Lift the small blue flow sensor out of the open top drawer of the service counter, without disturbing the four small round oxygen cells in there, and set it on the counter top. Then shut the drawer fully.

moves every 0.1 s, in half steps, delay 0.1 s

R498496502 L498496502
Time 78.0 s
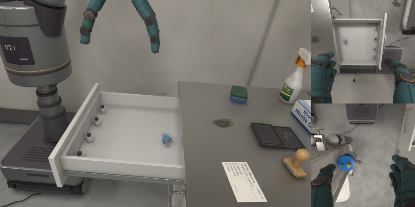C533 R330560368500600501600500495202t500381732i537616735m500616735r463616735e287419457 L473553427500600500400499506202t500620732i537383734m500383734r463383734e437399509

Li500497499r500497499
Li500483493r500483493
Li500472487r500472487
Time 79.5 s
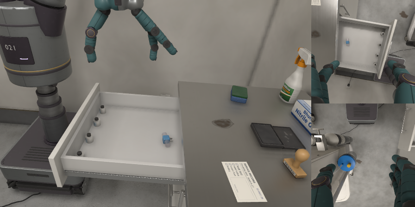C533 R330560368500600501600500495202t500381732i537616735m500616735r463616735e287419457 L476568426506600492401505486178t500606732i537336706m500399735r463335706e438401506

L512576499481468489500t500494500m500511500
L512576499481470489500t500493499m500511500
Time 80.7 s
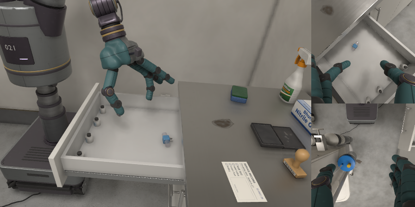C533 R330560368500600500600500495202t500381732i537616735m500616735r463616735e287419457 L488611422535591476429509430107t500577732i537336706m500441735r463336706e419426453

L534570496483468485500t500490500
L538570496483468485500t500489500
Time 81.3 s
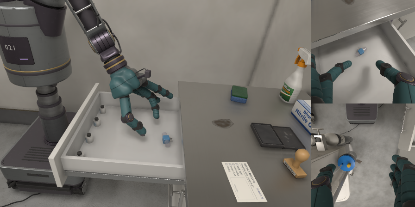C533 R330560368500600500600500495202t500381732i537616735m500616735r463616735e287419457 L501633420553581477458502409087t500562732i537337708m500447734r463337708e409459429

L512514501t500496500
Lm500498500
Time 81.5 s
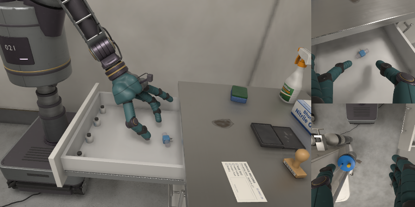C533 R330560368500600501600500495202t500381732i537616735m500616735r463616735e287419457 L504636419557579477463500407088t500562732i537336706m500446735r463336706e407466426

Lt500497500
hold
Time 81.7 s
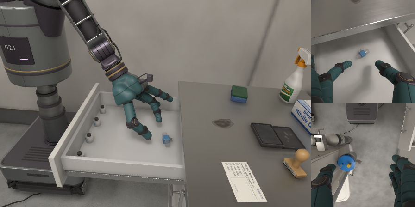C533 R330560368500600501600500495202t500381732i537616735m500616735r463616735e287419457 L504636420557579477463500407086t500559732i537335706m500445735r463335706e407468426

hold
hold
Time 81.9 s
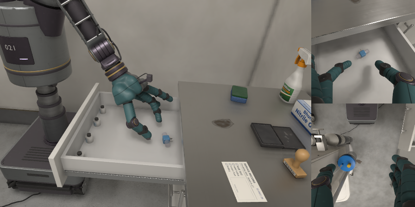C533 R330560368500600501600500495202t500381732i537616735m500616735r463616735e287419457 L504636420557579477463500407086t500559732i537335706m500444735r463335706e406468425

hold
L498492502
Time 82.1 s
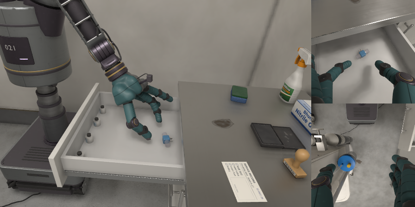C533 R330560368500600501600500495202t500381732i537616735m500616735r463616735e287419457 L504636420557579477463500407086t500559732i537335706m500444735r463335706e406468425

L498490502
hold
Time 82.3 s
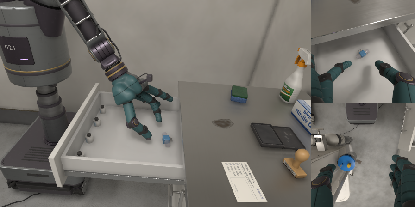C533 R330560368500600501600500495202t500381732i537616735m500616735r463616735e287419457 L504636420557579477463500407086t500559732i537335706m500444735r463335706e406468425

hold
L500498502
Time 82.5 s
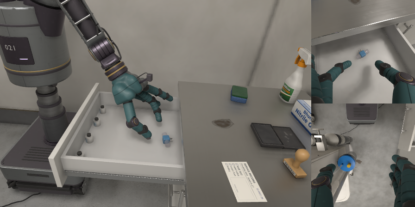C533 R330560368500600501600500495202t500381732i537616735m500616735r463616735e287419457 L504636420557579477463500407086t500559732i537335706m500444735r463335706e406467426

L510504499
L522514495
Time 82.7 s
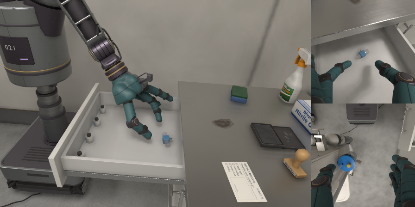C533 R330560368500600501600500495202t500381732i537616735m500616735r463616735e287419457 L504636420557579477463500407086t500559732i537335706m500444735r463335706e406467426

L534524492
L540528492
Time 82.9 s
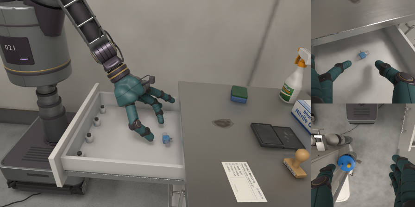C533 R330560368500600501600500495202t500381732i537616735m500616735r463616735e287419457 L507638418557579477463500407086t500559732i537335706m500444735r463335706e408469425

L539528490
L535524490e526536498
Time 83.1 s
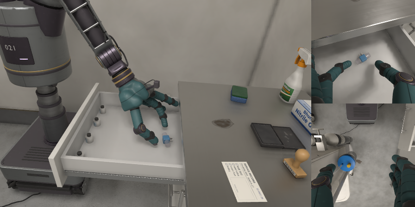C533 R330560368500600501600500495202t500381732i537616735m500616735r463616735e287419457 L512642417558579477463500407086t500559732i537335706m500444735r463335706e412473425

L528518494
L518510495
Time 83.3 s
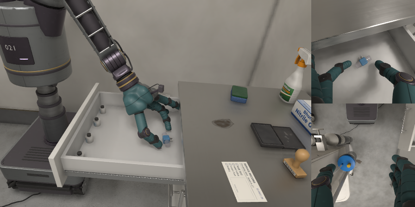C533 R330560368500600501600500495202t500381732i537616735m500616735r463616735e287419457 L515645416557579477463500407086t500559732i537335706m500444735r463335706e415476425

R496496502 L508502500
hold
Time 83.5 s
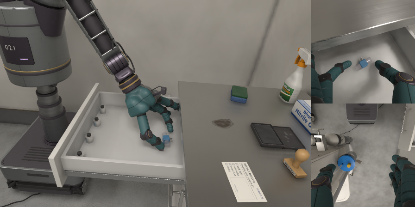C533 R330560368500600501600500495202t500381732i537616735m500616735r463616735e287419457 L517646415557579477463500407086t500559732i537335706m500444735r463335706e417478425

hold
hold
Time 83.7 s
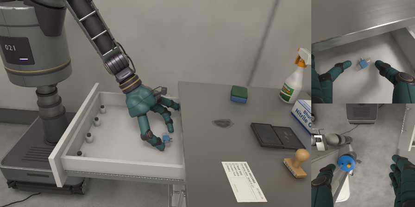C533 R330560368500600501600500495202t500381732i537616735m500616735r463616735e287419457 L517646415557579477463500407086t500559732i537335706m500444735r463335706e417479425

L500496502
hold
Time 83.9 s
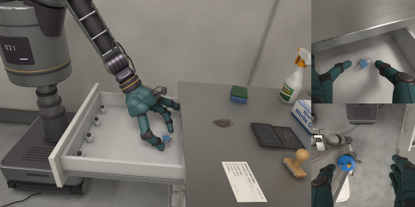C533 R330560368500600501600500495202t500381732i537616735m500616735r463616735e287419457 L517646415557579477463500407086t500559732i537335706m500444735r463335706e417478426

Lt500497500m500503500
L498498502t500491500m500508500
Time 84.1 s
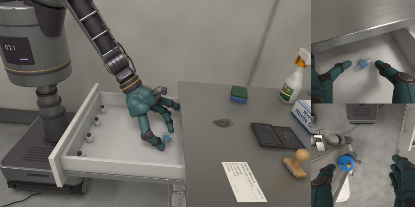C533 R330560368500600501600500495202t500381732i537616735m500616735r463616735e287419457 L517646415557579477463500407086t500559732i537335706m500444735r463335706e417479426

L498502500t500488500m500512500
L498502500t500488500m500512500
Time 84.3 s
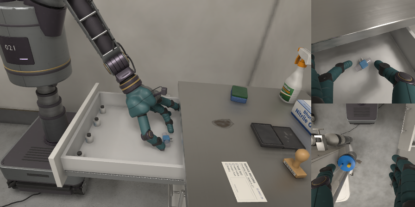C533 R330560368500600501600500495202t500381732i537616735m500616735r463616735e287419457 L517647415557579477463500407077t500554732i537335706m500449735r463335706e417479426

L498500500t500487500m500512500
Lt500487500m500512500
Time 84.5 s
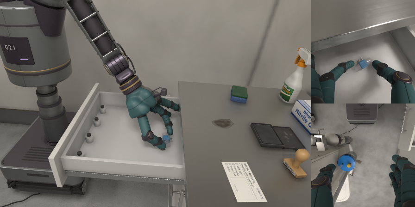C533 R330560368500600501600500495202t500381732i537616735m500616735r463616735e287419457 L517647415557579477463500407062t500547732i537335706m500457735r463335706e417480425

Lt500487500m500512500
Lt500487500m500512500
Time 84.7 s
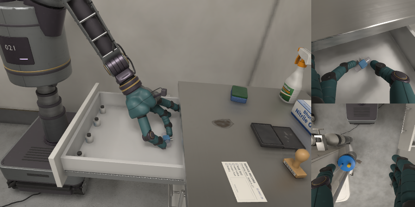C533 R330560368500600501600500495202t500381732i537616735m500616735r463616735e287419457 L517647415557579477463500407047t500539732i537335706m500464735r463335706e417480425

Lt500487500m500513500
Lt500499499i500501501m500502499r500501501
